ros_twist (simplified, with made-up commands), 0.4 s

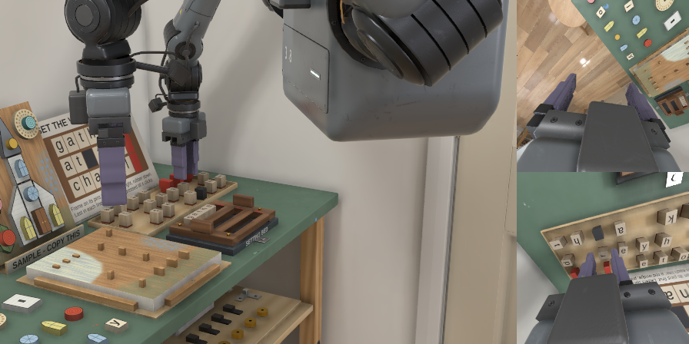R 163 -720 61, 0 1 -100, 66 75 1, 30. L 317 -46 268, 0 0 -100, 0 -100 0, 94. Base. Camera 319 927 587, -18 -94 -31, -98 19 0

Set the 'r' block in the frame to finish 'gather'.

right_twist: {linear: {x: 0.001, y: 0.000, z: -0.013}, angular: {x: 0.00, y: 0.00, z: 0.00}}
right_gripper: {position: 0.030}
left_twist: {linear: {x: 0.000, y: 0.000, z: 0.000}, angular: {x: 0.00, y: 0.00, z: 0.00}}
left_gripper: {position: 0.094}
cmd_vel: {linear: {x: 0.000, y: 0.000}, angular: {z: 0.000}}
